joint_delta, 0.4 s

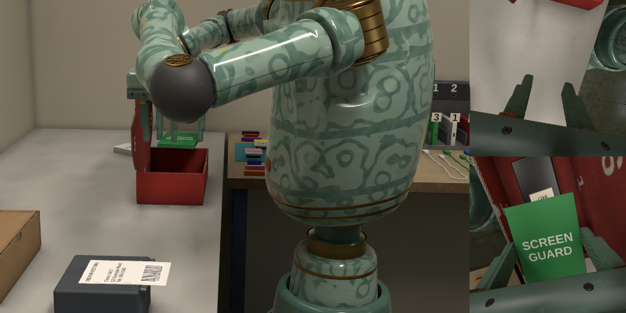R joints 71 75 -79 142 101 -89 16, 318 -242 911, 4 20 -98, 97 -23 0, 84. L joints 81 29 -72 123 127 -125 36, 371 69 983, -2 -10 -99, -99 15 0, 40. Torso joints 312. Base. Camera 401 1307 1260, -13 -96 -25, -99 13 2

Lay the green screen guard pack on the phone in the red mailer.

R516349481472491441595499 L500499499501500500501500 B500500500
